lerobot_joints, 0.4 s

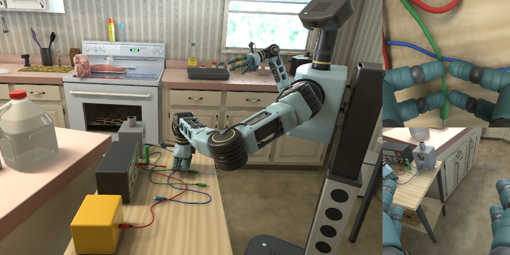R joints 21 39 27 122 -88 89 -108, 464 -270 343, 60 72 -36, 76 -65 -4, 112, tips 19 -66 131, 19 66 131, -19 66 131, -19 -66 131. L joints 50 59 -64 104 69 -86 149, 449 280 -2, 0 0 -100, 31 -95 0, 2, tips 19 10 108, 19 -9 108, -19 -8 105, -19 10 107. Torso joints 699. Base. Camera -4 1040 567, 45 -81 -39, -87 -50 4
{"right_j1.pos": 20.5, "right_j2.pos": 39.3, "right_j3.pos": 26.6, "right_j4.pos": 121.8, "right_j5.pos": -88.0, "right_j6.pos": 89.5, "right_j7.pos": -107.8, "right_grip.pos": 100, "right_thumb_x.pos": 18.6, "right_thumb_y.pos": -65.8, "right_thumb_z.pos": 131.2, "right_index_x.pos": 18.6, "right_index_y.pos": 65.7, "right_index_z.pos": 131.2, "right_middle_x.pos": -18.6, "right_middle_y.pos": 65.7, "right_middle_z.pos": 131.2, "right_ring_x.pos": -18.6, "right_ring_y.pos": -65.7, "right_ring_z.pos": 131.2, "left_j1.pos": 49.6, "left_j2.pos": 59.3, "left_j3.pos": -63.5, "left_j4.pos": 104.0, "left_j5.pos": 69.0, "left_j6.pos": -85.6, "left_j7.pos": 149.0, "left_grip.pos": 2, "left_thumb_x.pos": 18.6, "left_thumb_y.pos": 9.6, "left_thumb_z.pos": 108.0, "left_index_x.pos": 18.6, "left_index_y.pos": -8.8, "left_index_z.pos": 107.7, "left_middle_x.pos": -18.6, "left_middle_y.pos": -7.9, "left_middle_z.pos": 105.2, "left_ring_x.pos": -18.6, "left_ring_y.pos": 9.8, "left_ring_z.pos": 106.9, "t1.pos": 698.6, "forward.pos": 0.0, "left.pos": 0.0, "turn_left.pos": 0.0}

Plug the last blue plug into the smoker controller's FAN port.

{"right_j1.pos": 20.5, "right_j2.pos": 39.3, "right_j3.pos": 26.6, "right_j4.pos": 121.9, "right_j5.pos": -88.0, "right_j6.pos": 89.5, "right_j7.pos": -107.7, "right_grip.pos": 100, "right_thumb_x.pos": 18.6, "right_thumb_y.pos": -65.8, "right_thumb_z.pos": 131.2, "right_index_x.pos": 18.6, "right_index_y.pos": 65.7, "right_index_z.pos": 131.2, "right_middle_x.pos": -18.6, "right_middle_y.pos": 65.7, "right_middle_z.pos": 131.2, "right_ring_x.pos": -18.6, "right_ring_y.pos": -65.7, "right_ring_z.pos": 131.2, "left_j1.pos": 49.5, "left_j2.pos": 59.4, "left_j3.pos": -63.6, "left_j4.pos": 104.2, "left_j5.pos": 68.8, "left_j6.pos": -85.5, "left_j7.pos": 149.2, "left_grip.pos": 18, "left_thumb_x.pos": 18.6, "left_thumb_y.pos": 18.2, "left_thumb_z.pos": 109.3, "left_index_x.pos": 18.6, "left_index_y.pos": -17.9, "left_index_z.pos": 109.0, "left_middle_x.pos": -18.6, "left_middle_y.pos": -18.6, "left_middle_z.pos": 108.9, "left_ring_x.pos": -18.6, "left_ring_y.pos": 18.0, "left_ring_z.pos": 109.5, "t1.pos": 698.6, "forward.pos": 0.1, "left.pos": 0.1, "turn_left.pos": 0.0}
